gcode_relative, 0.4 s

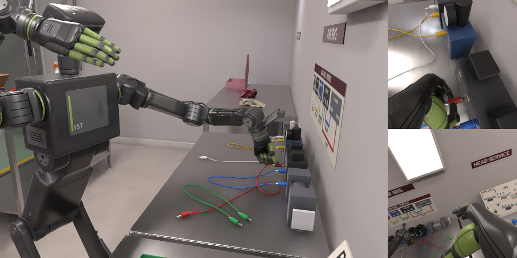R 334 -136 481, 21 80 -56, 98 -18 10, 96, tips 15 -12 123, 21 106 124, 4 106 125, -13 107 122, -28 104 102. L 611 440 41, 58 -23 -78, 33 -81 48, 2, tips 18 -34 106, 18 -57 108, 7 -45 62, -10 -43 55, -22 -42 51. Base. Camera 941 -680 520, -51 81 -28, 85 53 0

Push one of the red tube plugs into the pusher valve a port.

T1 G91 G1 X-0.4 Y-0.3 Z0.1
T2 G91 G1 X11.3 Y1.1 Z0.9 A0.0 B0.0 C0.0 S0.0
T2 M100 (thumb) 0.1 -5.0 -2.9
T2 M100 (index) 1.0 4.9 -3.3
M100 (base) -0.3 -0.1 0.0
